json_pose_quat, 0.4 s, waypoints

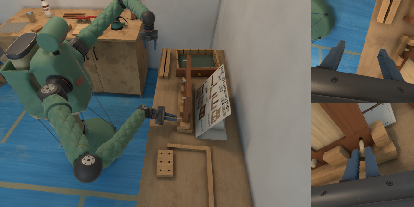R 789 -243 66, 95 0 -31, -8 -96 -25, 12. L 621 199 301, 0 0 -100, 100 -8 0, 64. Base. Camera 721 -1030 1096, -4 66 -75, 100 3 -3
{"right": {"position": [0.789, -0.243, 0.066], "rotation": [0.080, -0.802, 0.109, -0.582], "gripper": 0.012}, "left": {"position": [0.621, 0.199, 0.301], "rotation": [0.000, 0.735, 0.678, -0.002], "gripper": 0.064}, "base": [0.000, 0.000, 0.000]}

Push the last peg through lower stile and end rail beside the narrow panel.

{"right": {"position": [0.799, -0.244, 0.066], "rotation": [0.082, -0.802, 0.106, -0.581], "gripper": 0.000}}
